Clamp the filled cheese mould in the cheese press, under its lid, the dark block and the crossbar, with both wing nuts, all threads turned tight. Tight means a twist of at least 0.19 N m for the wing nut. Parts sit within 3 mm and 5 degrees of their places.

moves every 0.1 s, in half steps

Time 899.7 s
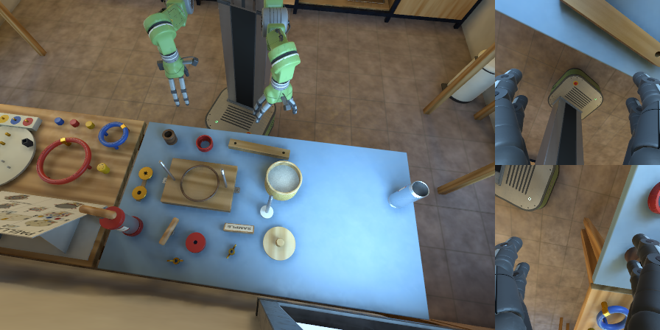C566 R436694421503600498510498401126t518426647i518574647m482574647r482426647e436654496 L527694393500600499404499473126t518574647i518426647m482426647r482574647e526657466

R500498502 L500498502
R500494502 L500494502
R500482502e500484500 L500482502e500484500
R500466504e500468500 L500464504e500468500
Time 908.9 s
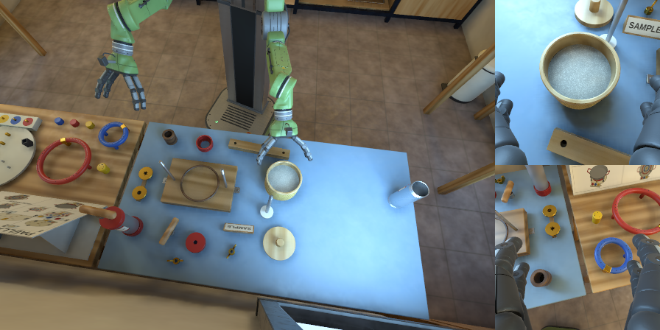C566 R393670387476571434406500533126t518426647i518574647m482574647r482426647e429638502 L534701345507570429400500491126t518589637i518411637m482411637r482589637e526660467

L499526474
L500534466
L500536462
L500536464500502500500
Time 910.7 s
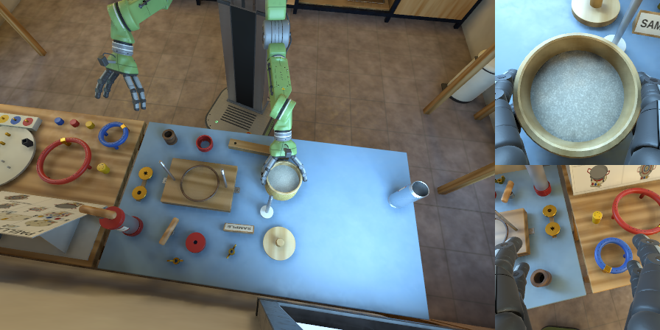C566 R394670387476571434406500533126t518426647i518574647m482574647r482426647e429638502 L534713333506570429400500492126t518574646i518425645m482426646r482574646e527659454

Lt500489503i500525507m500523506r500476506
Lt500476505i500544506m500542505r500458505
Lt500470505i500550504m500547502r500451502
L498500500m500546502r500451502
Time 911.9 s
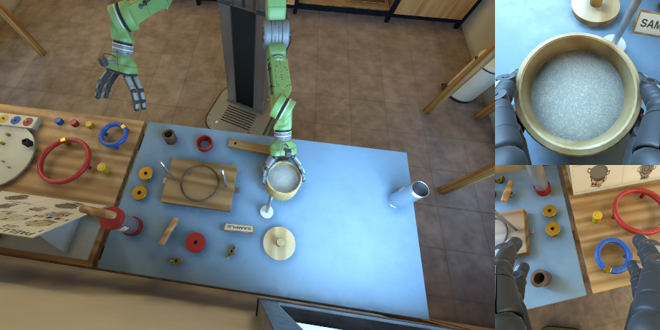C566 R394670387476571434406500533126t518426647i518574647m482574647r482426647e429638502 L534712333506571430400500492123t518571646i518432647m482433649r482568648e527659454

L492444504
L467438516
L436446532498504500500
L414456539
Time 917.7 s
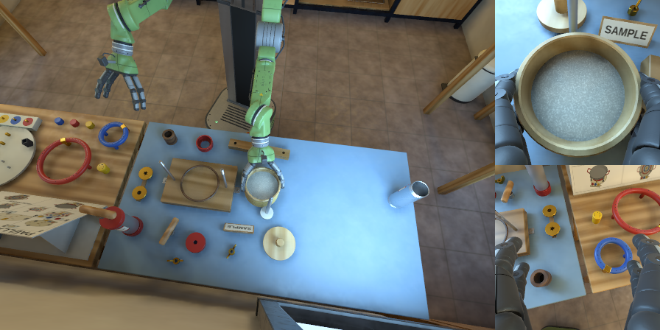C566 R393670387476571434406500533126t518426647i518574647m482574647r482426647e429638502 L515713327507570429400500491124t519571646i518431647m482433648r482568648e521656447

L502482504i500542505m500544503r500453503
L500462504
L496442506
L484432531
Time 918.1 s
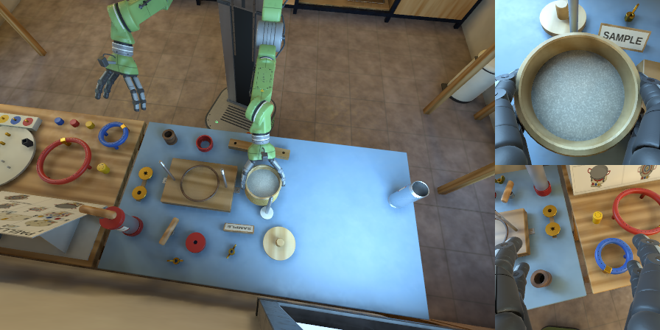C566 R394670387476571434406500533126t518426647i518574647m482574647r482426647e429638502 L515707328507570429400500491123t518571646i518431647m482433648r482568648e521656449

L468436562
L447448581
L431458580498502500500
L416476571
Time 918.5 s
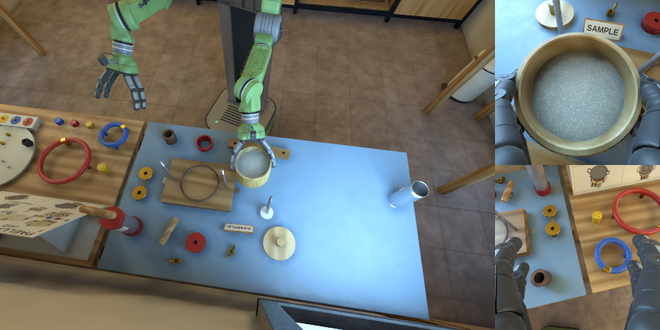C566 R394670387476571434406500533126t518426647i518574647m482574647r482426647e429638502 L504699343506570429400500492123t518571646i518431647m482433648r482568648e520658461

L406484559498504500500
L399488548498508502500
L397488544500512502500
L396486540500516502500
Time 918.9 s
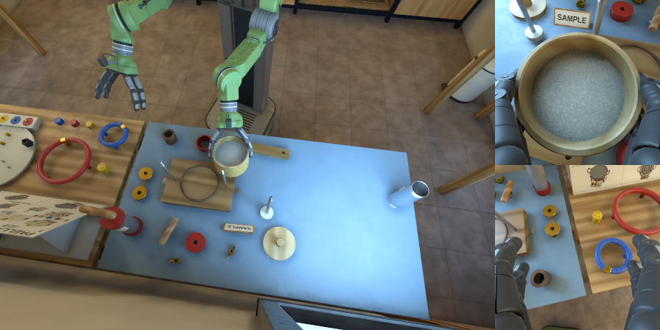C566 R393670387476571434406500533126t518426647i518574647m482574647r482426647e429638502 L484698352502570428400500497123t518571646i518431647m482433648r482568648e517658467

L396484536500518500500
L399484522498520500500
L404488504498520500500
L429498476500516502500
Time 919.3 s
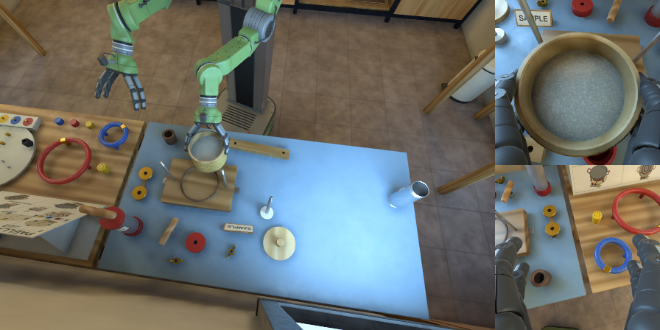C566 R393670387476571434406500533126t518426647i518574647m482574647r482426647e429638502 L466697355494569428400501509123t518571646i518431647m482433648r482568648e512657465

L455504449500510502500
L478508431
L488510425
L494506430
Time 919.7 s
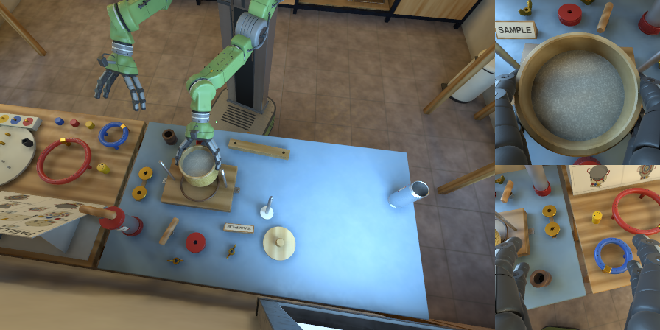C566 R393670387476571434406500533126t518426647i518574647m482574647r482426647e429638502 L458700340491570429401500513123t518571646i518431647m482433649r482568648e506654453

L495504442
L496500460
L499498476
L501494490
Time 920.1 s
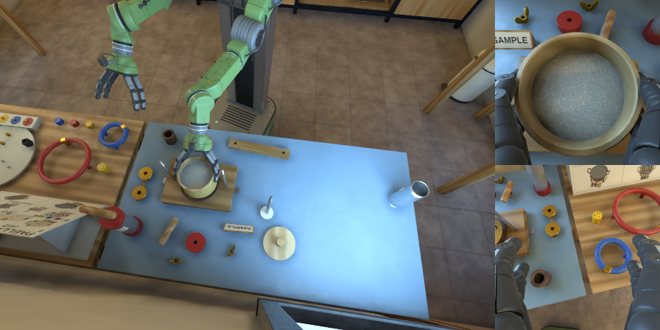C566 R393670387476571434406500533126t518426647i518574647m482574647r482426647e429638502 L457702332491570429401500513123t518571646i518431647m482433649r482568648e502650444

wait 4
Lt500472505i500541505r500452503
hold
L502492504
hold
hold
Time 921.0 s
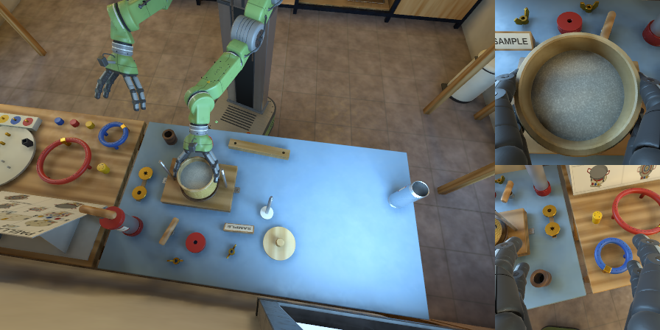C566 R393670387476571434406500533126t518426647i518574647m482574647r482426647e429638502 L457702332490569429401500513123t518571646i518431647m482433648r482568648e502650444

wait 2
L500496506
L500498506
L498502508
L500502506t500471505i500542505r500451502
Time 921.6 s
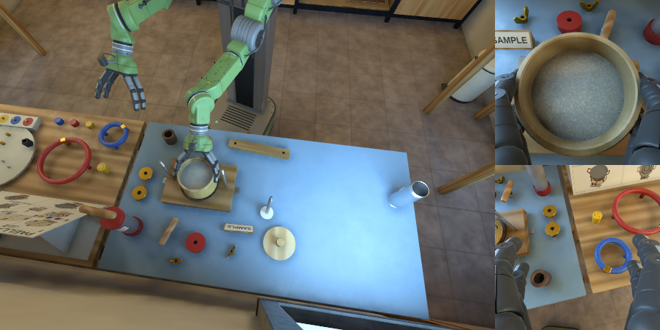C566 R393670387476571434406500533126t518426647i518574647m482574647r482426647e429638502 L457702332490569429401500513123t518571646i518431647m482433648r482568648e502650444

L500504506
L502504504
L500504504
L500502504
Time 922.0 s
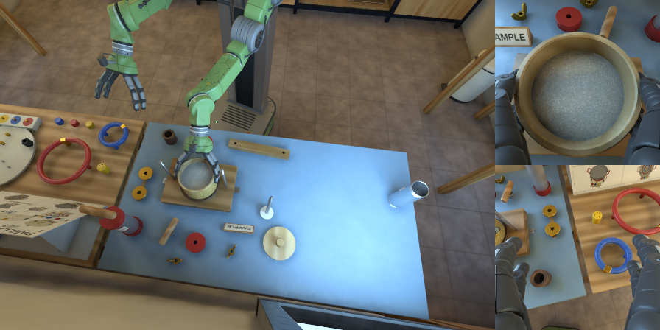C566 R393670387476571434406500533126t518426647i518574647m482574647r482426647e429638502 L457705332490570429401500513123t518571646i518431647m482433648r482568648e502650444

L502500504
hold
hold
L502504504t500485504i500521505m500522504r500475505
Lt499500500i500500501m500500501r500500501
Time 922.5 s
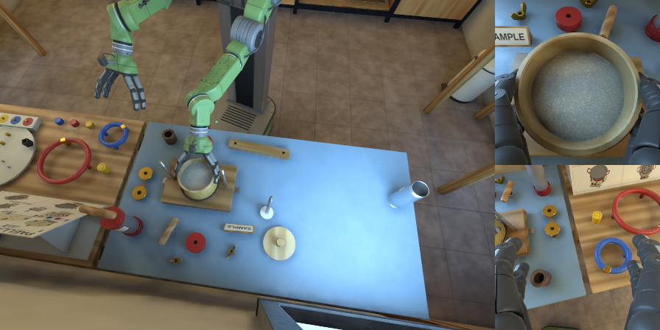C566 R393670387476571434406500533126t518426647i518574647m482574647r482426647e429638502 L457705332490569429401500513124t518571646i518431647m482433648r482568648e501650443

Lt500501500i500500501m500499500r500501500
Lt500501500i500500501m500499500r500501500
L504500506t500501501i500501502m500499500r500501500
Lt500501501i500501501m500498499r500501499
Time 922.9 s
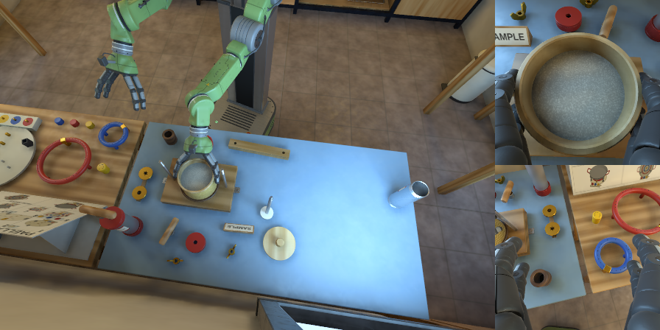C566 R393670387476571434406500533126t518426647i518574647m482574647r482426647e429638502 L457705332491569429401500513126t518575645i518426646m482430648r482572647e501650443

Lt500503499i500498499m500494497r500505497
L502500502i500498499r500506497
hold
Lm500497499r500502499
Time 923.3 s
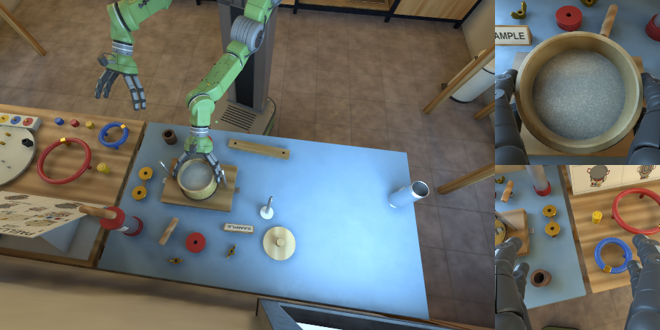C566 R393670387476571434406500533126t518426647i518574647m482574647r482426647e429638502 L457706333490569429401500513126t518578644i518424645m482425646r482576645e502651444

R500496502 L500496502t500499501
R494492504 L500488502
R484484507500502500500 L500478502
R467472510500506500500e490500493 L502460502
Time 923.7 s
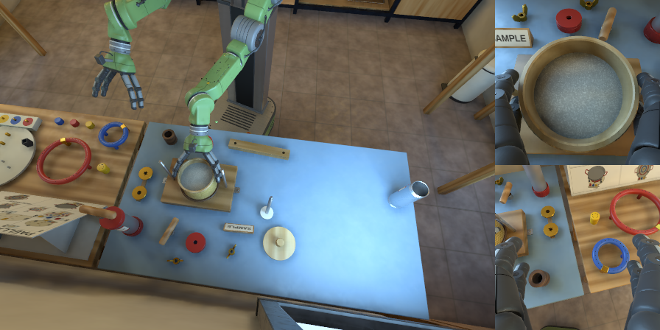C566 R391668388476571434406500534126t518426647i518574647m482574647r482426647e429638502 L457703332490569429401500513126t518577645i518423645m482423645r482577645e502650444

R451460515500508500500e485500487 L500442502
R435450520500510500500 L500426502
R429446524500510500500 L500414504500500502500
R431448524500510500500 L500396508502504506500
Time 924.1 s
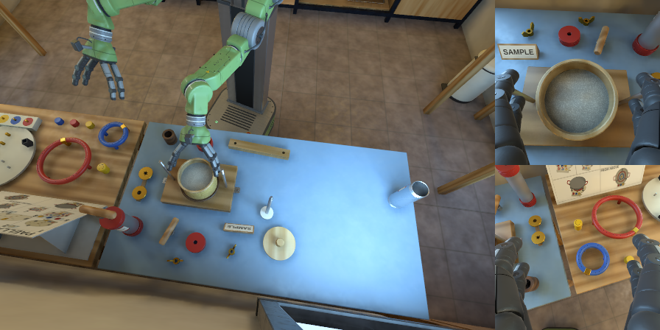C566 R378658391472571436408500540126t518426647i518574647m482574647r482426647e425636500 L457688333489569428401499513126t518577645i518423645m482423645r482577645e502648445

R440456525500508500500e479494489 L498382508505508510500
R459466520500506502500e482502491 L489392489507508514500
R475478513500504502500e488502493 L480418463507508514500
R490488505e494498496 L476454434507506516500
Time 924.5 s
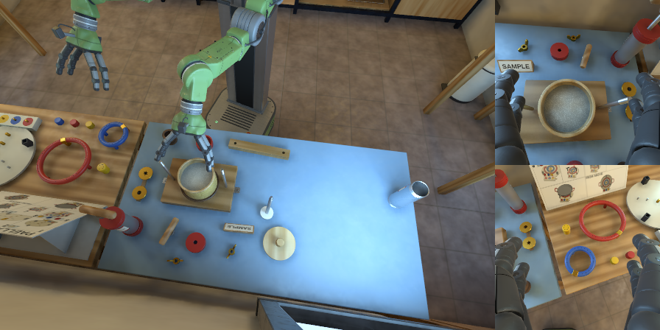C566 R370652395469571436410500543126t518426647i518574647m482574647r482426647e422636499 L454670330480570432402490518126t518577645i518423645m482423645r482577645e502641440

L476480423507506516500
L484498435505504514500
L490500457503502510500
L499502484
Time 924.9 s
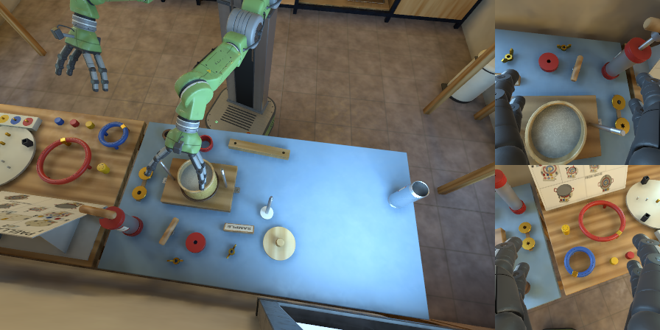C566 R369652394469571437410500544126t518426647i518574647m482574647r482426647e422636499 L450668316471571436404480520126t518577645i518423645m482423645r482577645e500633428

hold
hold
hold
hold
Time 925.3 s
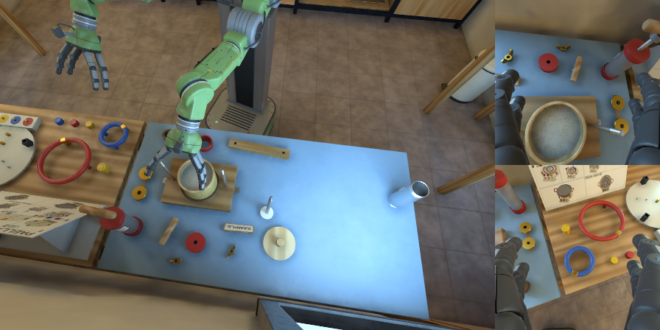C566 R370652395469571437410500544126t518426647i518574647m482574647r482426647e422636499 L450668317471571436404479520126t518577645i518423645m482423645r482577645e500632427

L500500500
B502502500
B508508501
B517517502
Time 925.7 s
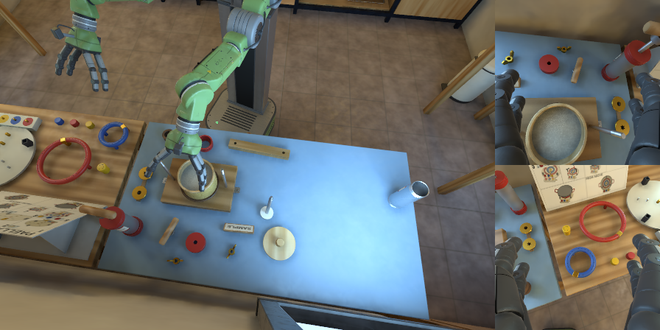C566 R370652394469571436410500544126t518426647i518574647m482574647r482426647e423636497 L450667316471571435404480520126t518577645i518423645m482423645r482577645e500632426

R504500496 B526526503
B534534503
B540540504
B545545505
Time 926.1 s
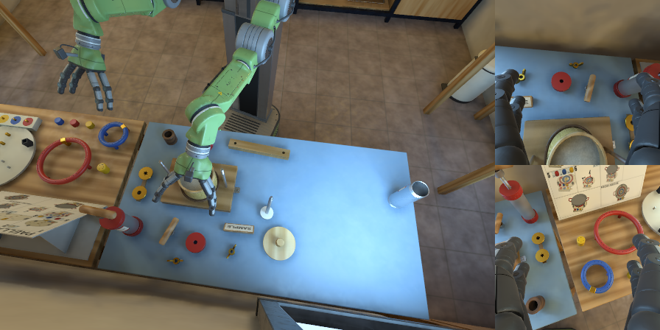C566 R377652375470571436410500543126t518426647i518574647m482574647r482426647e429635479 L458668298472571435404480519126t518577645i518423645m482423645r482577645e507632408

B548547506
B549548505
B547547505
B545545505
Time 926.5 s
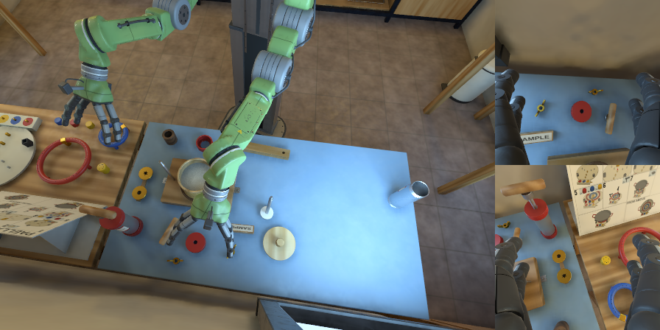C566 R391652344471571436409500541126t518426647i518574647m482574647r482426647e439636453 L473668268473571435404479518126t518577645i518423645m482423645r482577645e519632383

B540541504
B535535503
B527527503
B519518503
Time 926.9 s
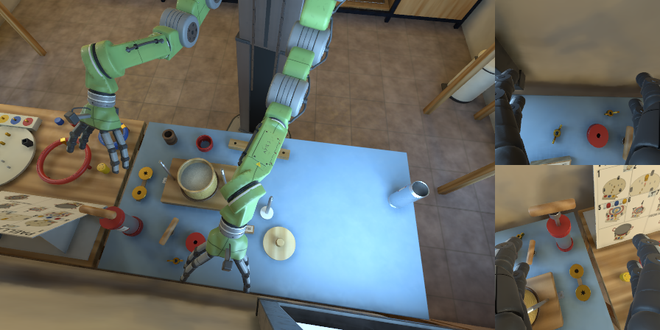C566 R399652326471571436409499541126t518426647i518574647m482574647r482426647e447636433 L482668250473571435404479517126t518577645i518423645m482423645r482577645e527632364

B509509501
hold
hold
hold
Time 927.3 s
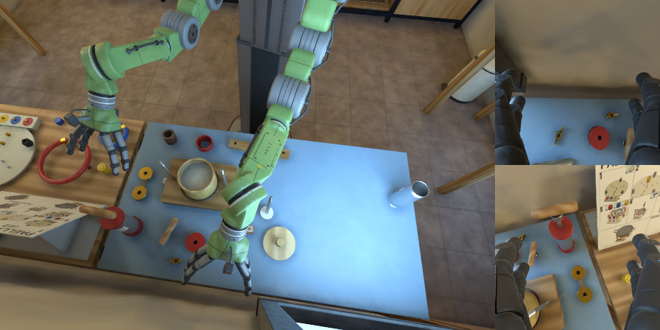C566 R399652325471571435409500540126t518426647i518574647m482574647r482426647e448636430 L482667249474571434404480517126t518577645i518423645m482423645r482577645e529633362

hold
hold
hold
hold
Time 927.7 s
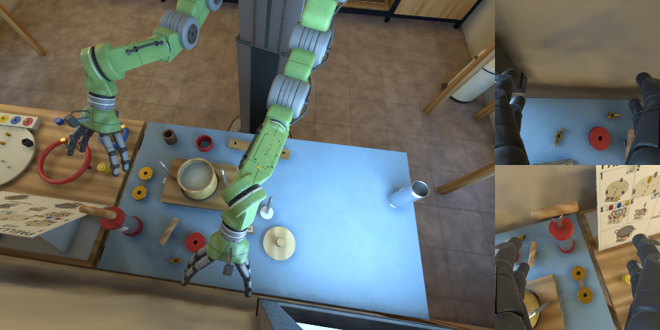C566 R400653323471571436409499540126t518426647i518574647m482574647r482426647e448635430 L483668248474571435404480517126t518577645i518423645m482423645r482577645e528632361

hold
hold
hold
L511504507500504498500t500494502i500505502m500505502r500498502
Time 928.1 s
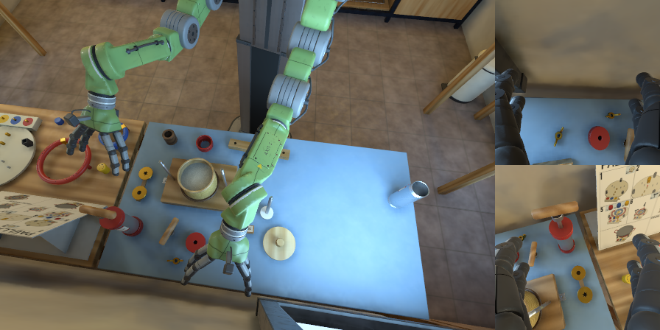C566 R400652324471571435409500540126t518426647i518574647m482574647r482426647e448636430 L483668249473571435404480517126t518577645i518423645m482423645r482577645e529632361

L527516509500510498500t500488501i500510501m500510501r500493502
L553534517498518496500t500487501i500512501m500512501r500489502
L574548525497526494500t500492500i500511500m500511500r500489501
L595560533497534492500t500492500i500512500m500512500r500489500
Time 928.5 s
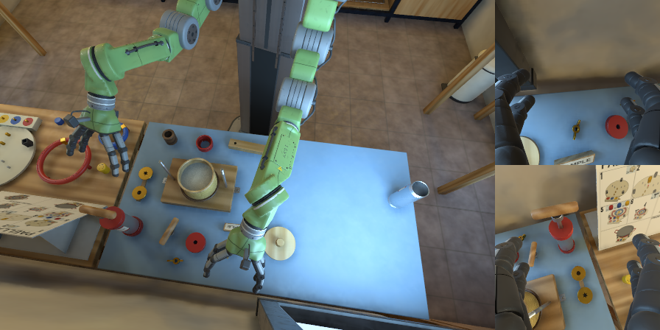C566 R400652323471571435408500540126t518426647i518574647m482574647r482426647e448636430 L494676252467571438406484531111t518564647i518437647m482437647r482565647e535638365

L607566538497538492500t500494500i500512500m500512500r500489500
L610572543495540491500t500494500i500512500m500512500r500489500
L606576544495540491500t500495500i500512500m500512500r500489500
L599578554495538491500t500494500i500512500m500512500r500489500
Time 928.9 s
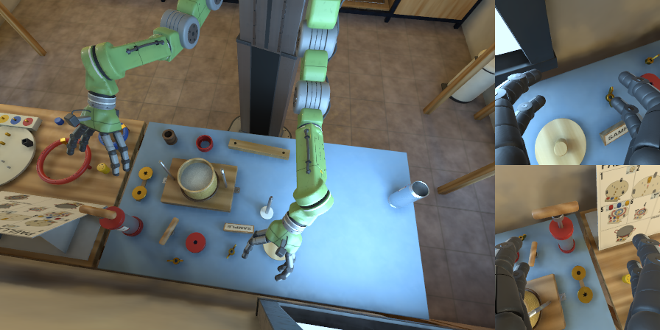C566 R400652324471571435408500540126t518426647i518574647m482574647r482426647e448636430 L516690261455572447418490556088t518556647i518451647m482452647r482552647e548647371

L588574563493534491500t500493500i500512500m500512500r500489500
L572570571491526491500t500492500i500512500m500512500r500488500
L554556569491518493500t500491500i500511500m500511500r500488500
L535540556493512493500t500491500i500505500m500505500r500488500
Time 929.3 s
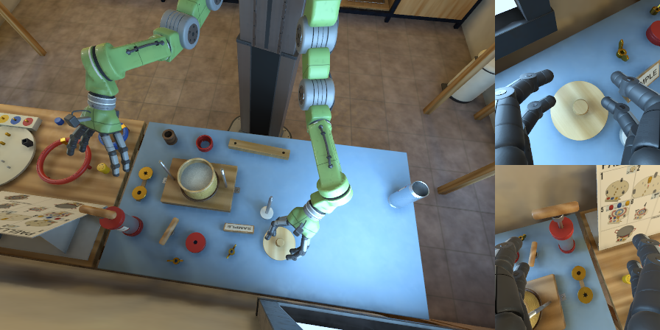C566 R400652323471571435409500540126t518426647i518574647m482574647r482426647e448636430 L528703273450571450427497569067t518547647i518463647m482464647r482540647e555655382

L521524536t500491500i500505500m500504500r500495500
L506512517498502498500t500490500r500495500
L501504506t500497499i500505499m500506499r500495499
Lt500488498i500520495m500520495r500479495
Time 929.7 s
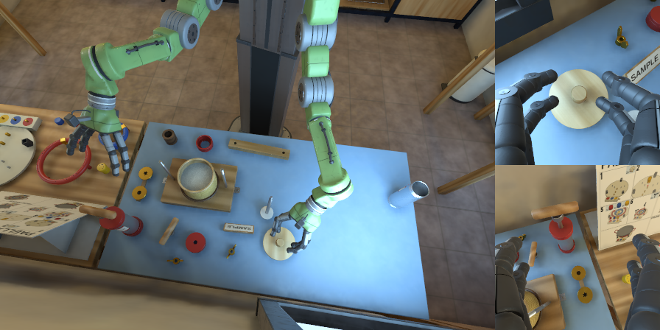C566 R400652324471571435409500540126t518426647i518574647m482574647r482426647e448636430 L531706278450571450429500571051t518537646i518469646m482469646r482531646e555657386

Lt500496500i500499500m500501500r500499500
L500498502t500492499i500507499m500507499r500493499
L498502502t500501501i500490502m500490502r500510502
L496510500
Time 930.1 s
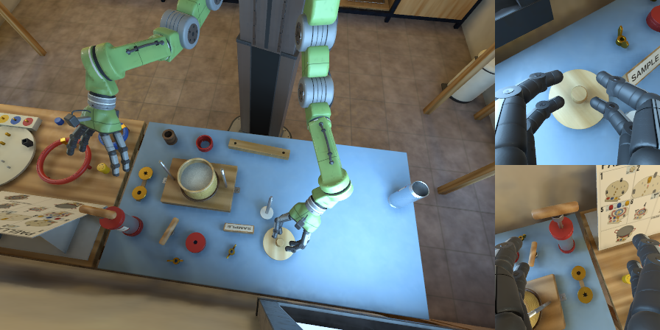C566 R400652324471571435409500540126t518426647i518574647m482574647r482426647e448636430 L531707278450571450429500571041t518530646i518473646m482474646r482527646e555657386

L492520497
L488530495
L485536493
L487534493
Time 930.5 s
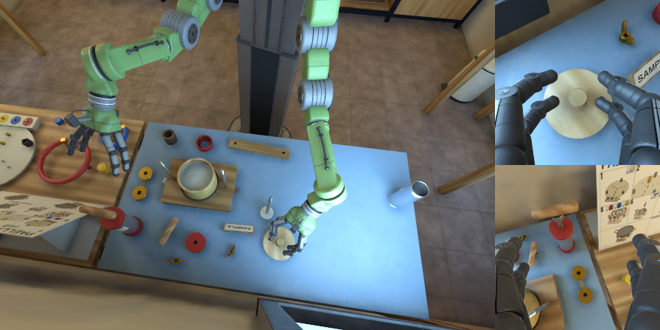C566 R400652324471571435409500540126t518426647i518574647m482574647r482426647e448636430 L529713276450571450429500571047t518531647i518468646m482469646r482532646e555657384

L490526495
L494514497
L498506502
hold
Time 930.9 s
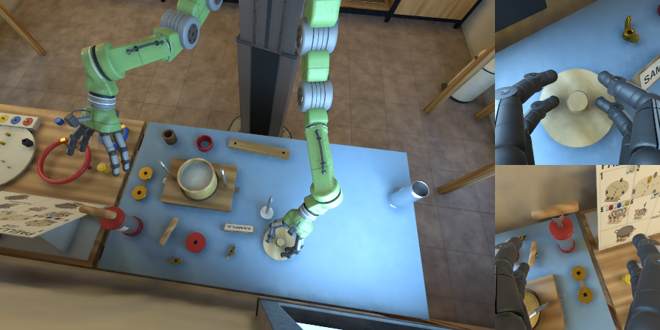C566 R400652324471571435409500540126t518426647i518574647m482574647r482426647e448636430 L527717275450571450429500571047t518531647i518468646m482469646r482532646e554657382

hold
hold
Lm500509500r500491500
Lm500507502r500493502
Lm500507502r500493502
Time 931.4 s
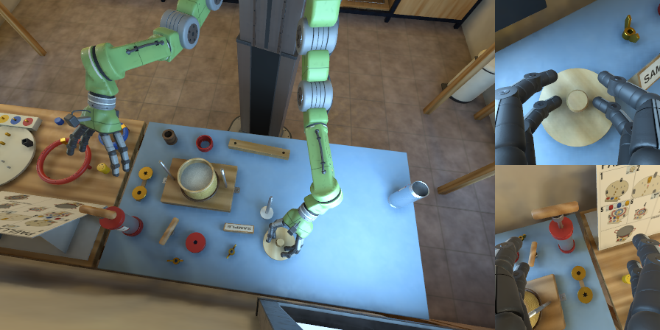C566 R400652324471571435409500540126t518426647i518574647m482574647r482426647e448636430 L527717275450571450429500571047t518531647i518468646m482472646r482528647e554657382

Lm500507502r500492502
Lm500510500r500490500
Lm500511499r500489499
Lm500512498r500488498
